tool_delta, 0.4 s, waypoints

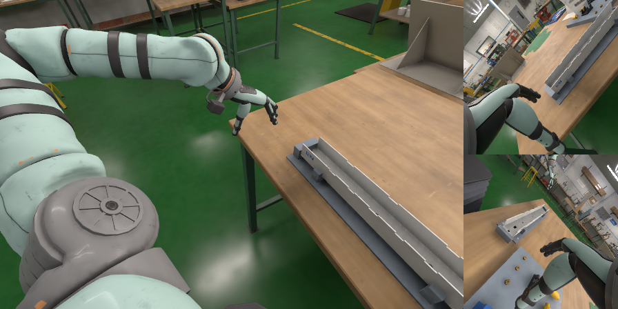R 514 339 -29, 0 100 0, -42 0 91, 81, tips 13 -10 103, 20 88 104, 6 89 105. L 20 336 406, 0 100 0, -94 0 -33, 81, tips 13 10 103, 18 -89 104, 3 -90 105. Base. Head 46 41. Camera 469, -7 72 69, 99 10 0

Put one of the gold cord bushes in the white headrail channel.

R500500511501500501470t500519501i500481501m500481500 L500500500499500500500 B500500500
